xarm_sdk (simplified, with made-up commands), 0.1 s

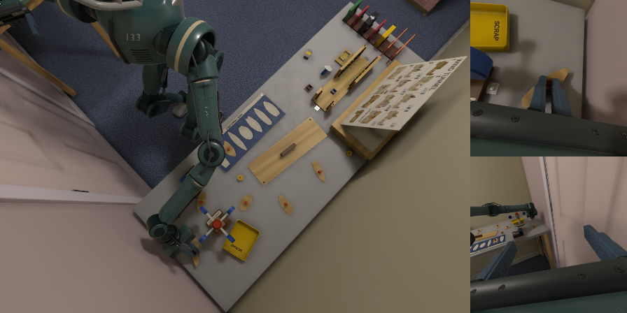R 293 -304 1068, 57 81 -11, 82 -57 7, 110. L 612 516 777, 19 68 -71, 96 -27 0, 10. Base. Camera 388 571 1827, -16 -10 -98, -51 86 -1
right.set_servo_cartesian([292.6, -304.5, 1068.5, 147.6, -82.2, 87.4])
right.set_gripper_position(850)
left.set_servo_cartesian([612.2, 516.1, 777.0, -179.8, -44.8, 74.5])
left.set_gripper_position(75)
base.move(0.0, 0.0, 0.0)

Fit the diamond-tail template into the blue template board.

right.set_servo_cartesian([292.4, -304.5, 1068.1, 147.8, -82.2, 87.2])
left.set_servo_cartesian([612.2, 516.2, 822.2, -179.9, -44.7, 74.6])
left.set_gripper_position(0)
